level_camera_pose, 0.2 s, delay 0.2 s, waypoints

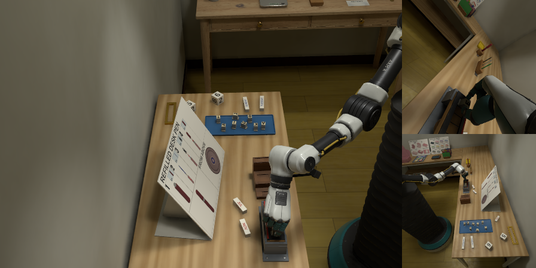R 169 1144 873, -18 98 -1, -5 -1 -100, 9, tips 15 30 124, 15 64 125, 7 45 63, -11 43 56, -22 42 51. Base. Camera 1237, -3 65 76, 100 5 0
R542786468482598499495499400009t500500500i500500500m500500500r500500500l500500500 B500500500

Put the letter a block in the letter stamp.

Rt500499500m500500504r500498506l501498505 B500501500
